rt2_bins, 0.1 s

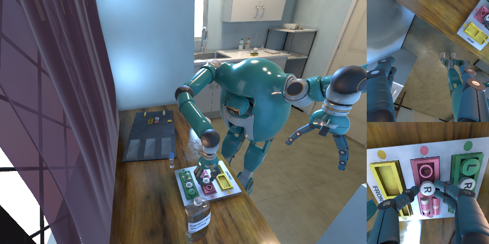R 498 98 44, 1 -2 -100, 86 -50 2, 29, tips 0 -26 146, 12 20 146, -12 20 146. L 340 398 303, 0 0 -100, 0 -100 0, 126, tips 0 75 145, 12 -74 147, -12 -74 147. Base. Camera 935 433 689, -57 -63 -53, -73 68 -2

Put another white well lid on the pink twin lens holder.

0 128 128 129 128 128 128 193 128 129 128 128 129 128 128 128 128 128 128 128 128 128 128 0 128 128 128 128 128 128 128 128 128 128 128 128
